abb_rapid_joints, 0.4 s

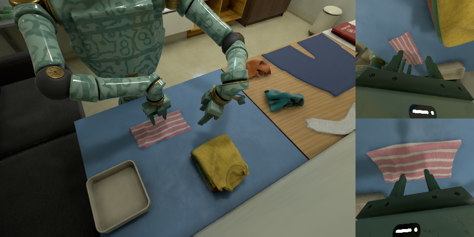R joints 85 -1 -113 94 98 -81 112, 355 59 80, 6 1 -100, -21 98 -1, 48. L joints 58 40 -49 92 127 -127 -33, 465 210 186, -18 -28 -94, 85 -52 -1, 59. Torso joints 382. Base. Camera 795 -32 746, -52 22 -83, 36 93 2
T_ROB_R: MoveAbsJ [85.5,-0.9,-112.7,94.2,97.6,-81.4,112.0], vmax, fine, tool0;
T_ROB_R: g_MoveTo 47.8;
T_ROB_L: MoveAbsJ [57.9,39.8,-49.1,92.1,127.2,-127.3,-32.9], vmax, fine, tool0;
T_ROB_L: g_MoveTo 58.8;
Set_torso [381.9];
Set_base [0.0,0.0,0.0];

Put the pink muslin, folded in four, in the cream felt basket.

T_ROB_R: MoveAbsJ [83.7,-2.2,-113.7,91.8,96.3,-80.3,117.7], vmax, fine, tool0;
T_ROB_R: g_MoveTo 50.8;
T_ROB_L: MoveAbsJ [58.7,38.4,-48.8,89.3,128.4,-128.6,-36.6], vmax, fine, tool0;
